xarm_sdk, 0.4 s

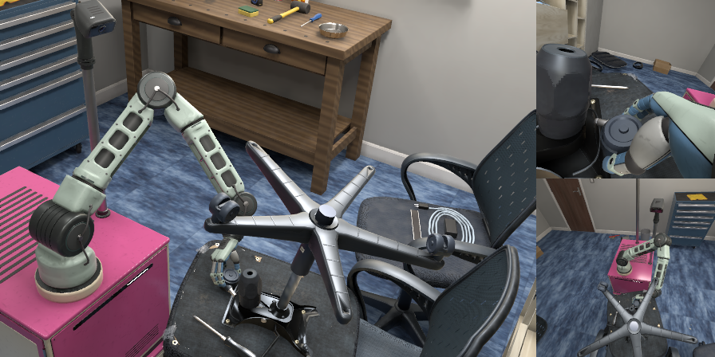R 683 148 692, 42 -21 -88, -26 -96 11, 47, tips 13 11 105, 20 70 106, 5 71 105, -8 34 49, -18 33 44. Camera 1364 -903 1864, -41 73 -55, 85 52 7
arm.set_servo_cartesian([683.2, 147.8, 691.6, 173.0, -27.5, -11.8])
arm.set_gripper_position(496)
arm.move_thumb(13.1, 10.7, 105.4)
arm.move_index(19.9, 69.6, 105.6)
arm.move_middle(5.3, 71.1, 104.8)
arm.move_ring(-8.1, 33.6, 49.4)
arm.move_little(-17.8, 33.5, 44.4)

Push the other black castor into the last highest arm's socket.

arm.set_servo_cartesian([680.2, 148.0, 702.3, 173.0, -27.5, -11.8])
arm.set_gripper_position(342)
arm.move_thumb(15.2, 46.6, 95.0)
arm.move_index(18.5, 51.1, 102.8)
arm.move_middle(5.0, 51.2, 99.9)
arm.move_ring(-8.1, 34.7, 47.2)
arm.move_little(-17.6, 34.0, 43.5)
